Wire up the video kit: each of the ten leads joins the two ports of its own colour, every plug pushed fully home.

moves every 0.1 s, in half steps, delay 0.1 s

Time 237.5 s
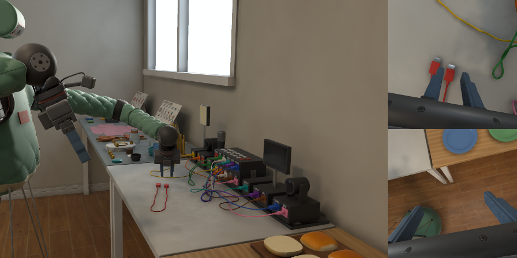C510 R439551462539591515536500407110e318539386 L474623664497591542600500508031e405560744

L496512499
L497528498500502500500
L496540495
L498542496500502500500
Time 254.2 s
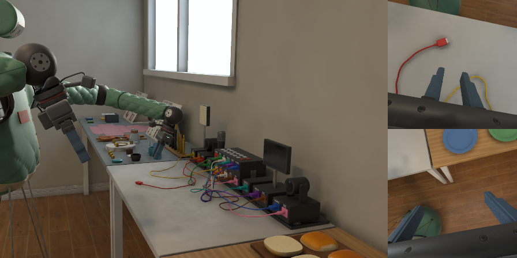C510 R439551462539591515536500407110e318539386 L457609685460591490476500597030e376542764

L456516458500584500500e544506480
L456516458500584500500
L458522460500580500500
L459532461500578500500
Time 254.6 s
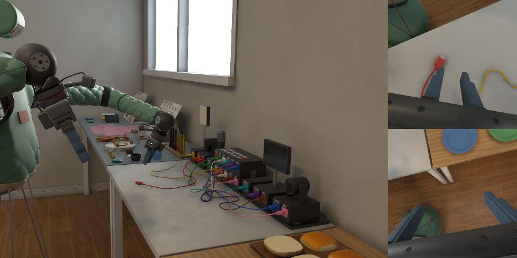C510 R439551462539591515536500407110e318539386 L448613676461591515537500593030e384543760

L468540472500556500500
L483542485500528500500
L496532499
hold
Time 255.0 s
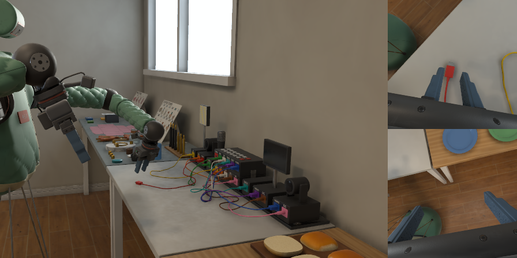C510 R439551462539591515536500407110e318539386 L443621671468591528565500576030e389547757

hold
hold
hold
L497498500
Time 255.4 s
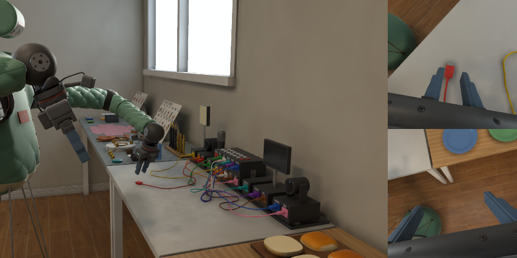C510 R439551462539591515536500407110e318539386 L443622671468591527565500576030e389548757

hold
L496498502
hold
L498498503
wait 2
L497508500
